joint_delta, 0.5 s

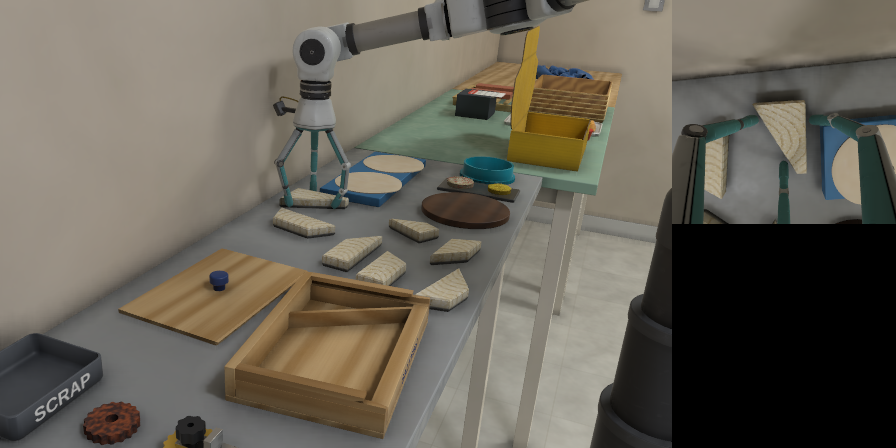R joints 70 35 -84 49 -99 75 -42, 662 -287 19, 0 0 -100, -55 -83 0, 88, tips 0 -51 200, 44 25 200, -44 25 200. Torso joints 483. Base. Camera 97 818 463, 39 -84 -37, -90 -43 4

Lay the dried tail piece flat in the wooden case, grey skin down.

R496498500496500495499485t500513500i491495500m511494500
